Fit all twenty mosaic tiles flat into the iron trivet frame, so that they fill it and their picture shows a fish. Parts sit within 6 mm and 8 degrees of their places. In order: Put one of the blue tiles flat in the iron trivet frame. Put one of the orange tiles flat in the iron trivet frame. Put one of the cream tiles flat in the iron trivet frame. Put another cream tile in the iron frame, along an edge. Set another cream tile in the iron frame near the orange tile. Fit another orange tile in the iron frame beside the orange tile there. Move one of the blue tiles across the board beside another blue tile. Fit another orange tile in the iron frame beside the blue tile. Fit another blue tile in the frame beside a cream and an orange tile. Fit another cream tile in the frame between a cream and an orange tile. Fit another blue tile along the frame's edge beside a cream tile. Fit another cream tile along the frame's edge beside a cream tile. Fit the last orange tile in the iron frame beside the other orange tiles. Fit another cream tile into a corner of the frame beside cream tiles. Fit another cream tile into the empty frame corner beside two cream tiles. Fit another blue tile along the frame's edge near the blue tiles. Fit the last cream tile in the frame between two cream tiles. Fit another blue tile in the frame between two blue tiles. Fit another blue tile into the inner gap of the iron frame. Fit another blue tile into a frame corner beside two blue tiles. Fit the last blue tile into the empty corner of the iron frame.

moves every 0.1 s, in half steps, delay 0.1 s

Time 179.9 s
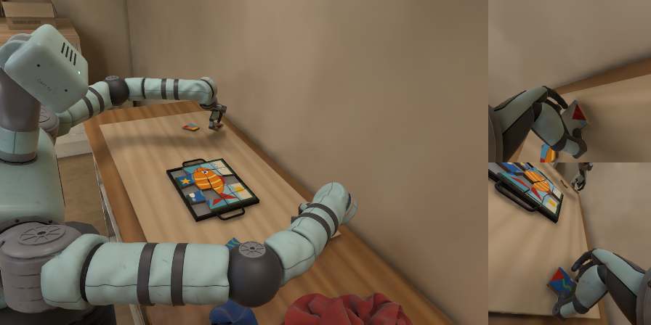C533 R555650402500600500494500600026t513512591i513566591m505536562e511597323 L488642528500600501463501407027t513488591i513434592m506462553e405601497

L513492434498558499500
L513496434498558499500
L513496434498558499500e492504502
L513498434497558501500
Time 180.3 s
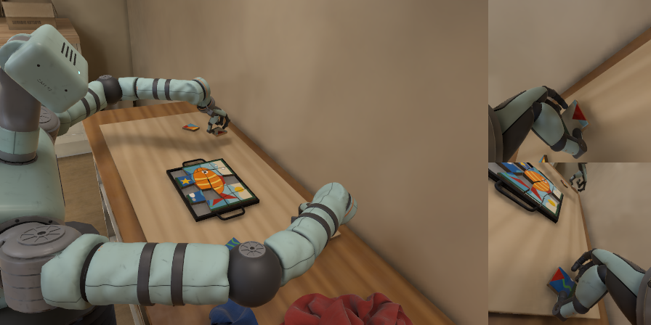C533 R555650402500600500494500600026t513512591i513566591m505536562e511597323 L491641514500600501427501432027t513488591i513434592m506462553e399602499

L512496436500558500500
L514496437500558500500
L515498435498558499500
L513498434498558499500
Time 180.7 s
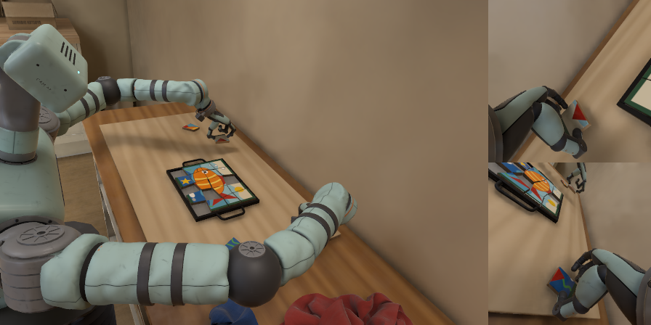C533 R555650402500600500494500600026t513512591i513566591m505536562e511597323 L494640500500600501405500470027t513488591i513434592m506462553e398603500

L513496434498558499500
L512496436500556500500
L512496436500556500500
L512498436497558501500
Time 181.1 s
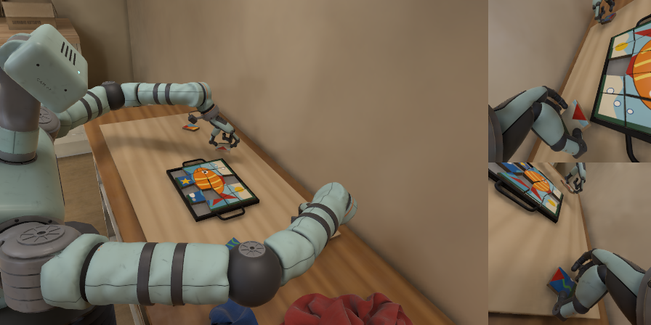C533 R555650402500600500494500600026t513512591i513566591m505536562e511597323 L498640486500600501401500513027t513488591i513434592m506462553e401606499

L514498437497558501500
L514496437500556500500
L512496436501556498500
L513496434500558500500
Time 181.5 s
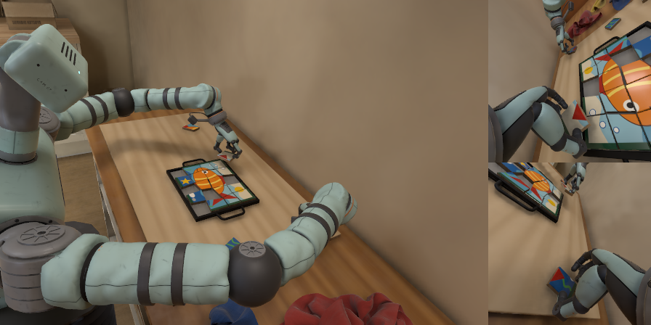C533 R555650402500600500494500600026t513512591i513566591m505536562e511597323 L501641472500600500416500555027t513488591i513434592m506462553e410610495

L513498434500558500500
L511504438500554500500
L510512444500550500500
L507516458500538500500
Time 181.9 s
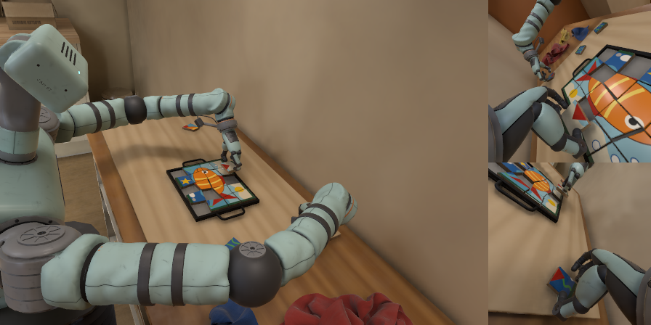C533 R555650402500600500494500600026t513512591i513566591m505536562e511597323 L504642458500600500447500585027t513488591i513434592m506462553e422612488

L503514474500522500500
L500508488501510498500
hold
hold
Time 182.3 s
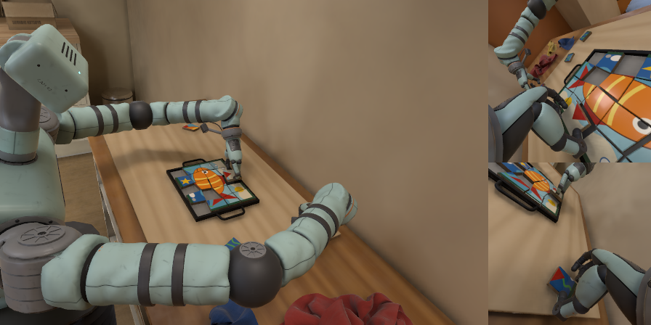C533 R555650402500600500494500600026t513512591i513566591m505536562e511597323 L505645453500600500461500592027t513488591i513434592m506462553e427614483

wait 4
L496496500
hold
hold
L497502501499500502500
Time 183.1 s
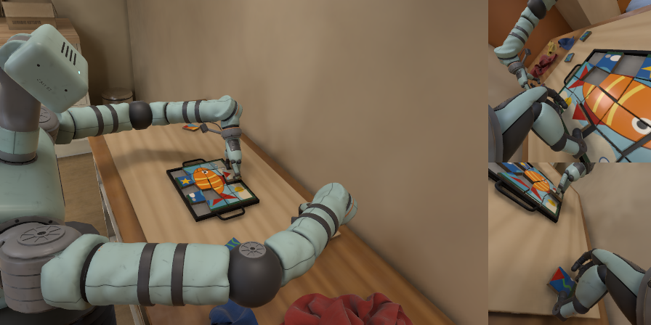C533 R555650402500600500494500600026t513512591i513566591m505536562e511597323 L505645453500600500460500592027t513488591i513434592m506462553e427614483

L496508503499502502500
L497508501
L497504501
L497504501
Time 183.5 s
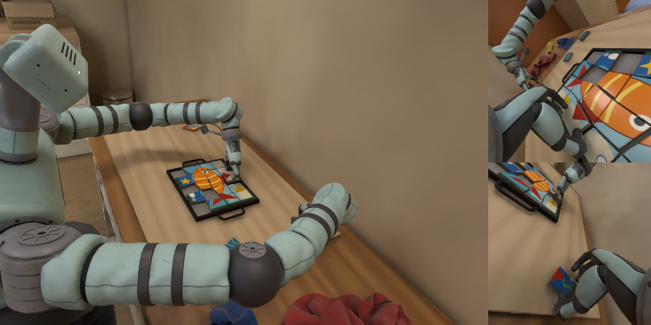C533 R555650402500600500494500600026t513512591i513566591m505536562e511597323 L505647454499600499461500592027t513488591i513434592m506462553e427615483

L497506501t499493498
L496506498
L496504498
hold
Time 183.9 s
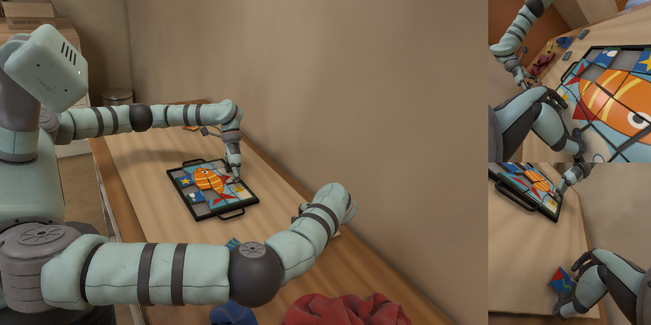C533 R555650402500600500494500600026t513512591i513566591m505536562e511597323 L505649454499600499461500592027t513487591i513433592m506462553e427616483

L497498501
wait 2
Lt499495499i501506499
Lt500498500i501502500
Lt500501500i500499500
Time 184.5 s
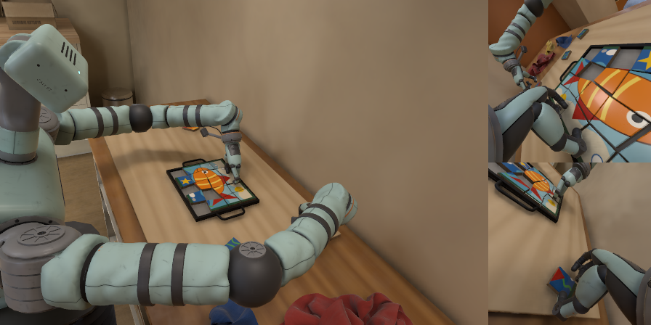C533 R555650402500600500494500600026t513512591i513566591m505536562e511597323 L505649454499600500461500592027t513487591i513433592m506462553e427616482

L498490499t499501500i500498500
L497482501500498500500t500503500i499497500m500501503
L492476507500490500500t500505502i499496502m500500505
L488472514500480500500m500500505
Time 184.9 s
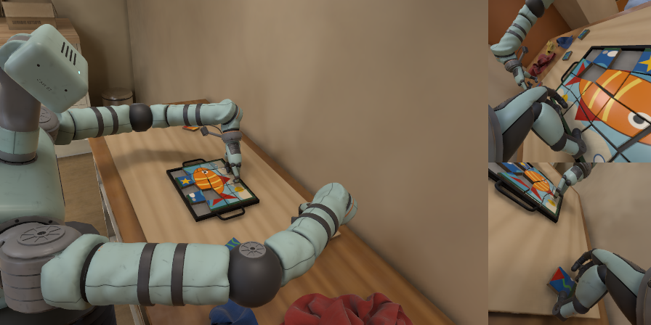C533 R555650402500600500494500600026t513512591i513566591m505536562e511597323 L505648454499600500461500592028t513488591i513432592m506462553e427615483

L482470529500464500500i500498501m500500505
L477472542500450500500t500502500m500501504
L473478549498442499500m500501504
L473482549498438499500
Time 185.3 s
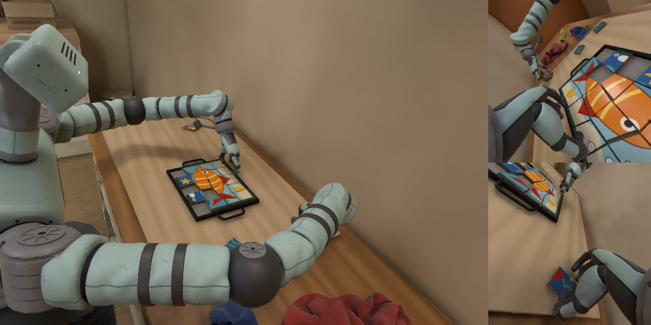C533 R555650402500600500494500600026t513512591i513566591m505536562e511597323 L502642460499600500438500578033t513492593i513429593m506463560e419613489

L473490549500438500500
L473496549500440500500e447478526
L473498549500440500500
L473496549500440500500
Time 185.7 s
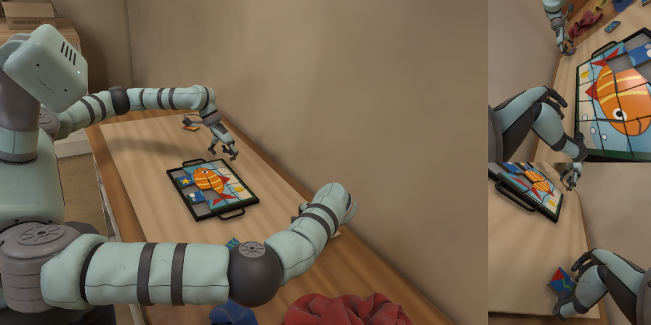C533 R555650402500600500494500600026t513512591i513566591m505536562e511597323 L496640471500600499409500541034t513493592i513429593m506464562e405609497

L473496549500440500500
L474496547499438502500
L474496547499438502500
L474498547500438500500
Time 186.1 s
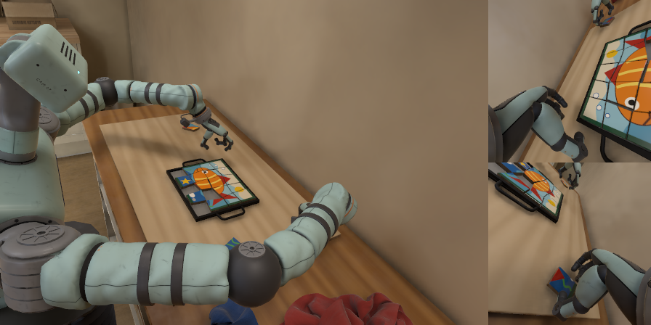C533 R555650402500600500494500600026t513512591i513566591m505536562e511597323 L491640483500600499400500495034t513493592i513429593m506464562e396603500

L473498549500438500500
L475496550502440501500
L476496548502440501500
L474496547500438500500
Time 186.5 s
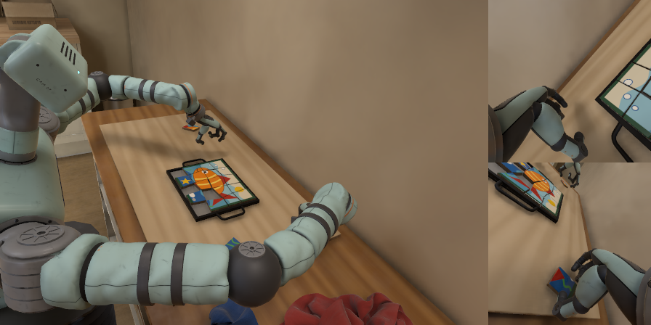C533 R555650402500600500494500600026t513512591i513566591m505536562e511597323 L486640494501600499413500451034t513493592i513429593m506464562e392600501

L474496547500438500500
L474496547502438501500
L474498547502438501500
L474498547500438500500
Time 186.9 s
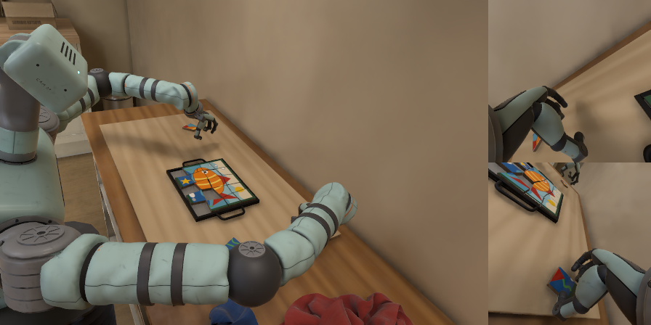C533 R555650402500600500494500600026t513512591i513566591m505536562e511597323 L480640505501600500445500416034t513493592i513429593m506464562e392597501

L474496547500438500500
L474496547500438500500
L476498548501438503500
L474498547501440503500
